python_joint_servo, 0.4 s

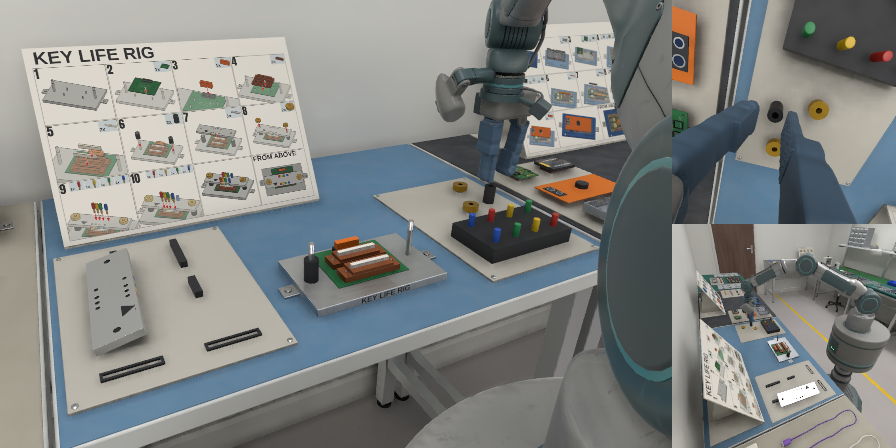R joints 14 60 59 0 60 -35, 729 -180 58, 0 0 -100, -36 93 0, 29. Torso joints 172. Base. Camera -105 198 396, 88 -11 -45, -12 -99 2
arm.servo_j([0.251, 1.055, 1.032, 0.000, 1.052, -0.619])
arm.gripper.move(0.029)
torso.move(0.172)
base.move(0.000, 0.000, 0.000)

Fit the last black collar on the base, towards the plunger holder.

arm.servo_j([0.250, 1.059, 1.032, 0.000, 1.048, -0.618])
